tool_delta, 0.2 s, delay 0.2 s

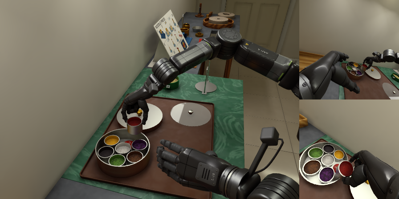R -60 562 727, -2 99 -14, -97 1 22, 32, tips 15 15 124, 16 79 125, 7 45 63, -10 43 57, -22 41 52. L 84 416 422, -9 50 86, 97 24 -4, 96, tips 15 12 123, 21 -106 124, 4 -106 125, -13 -107 122, -28 -104 102. Camera 676, -1 54 84, 100 1 0

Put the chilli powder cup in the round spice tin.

R517526510499499501485t501519497i501481497m500500499r500500499l500500500 L500500500500500500500
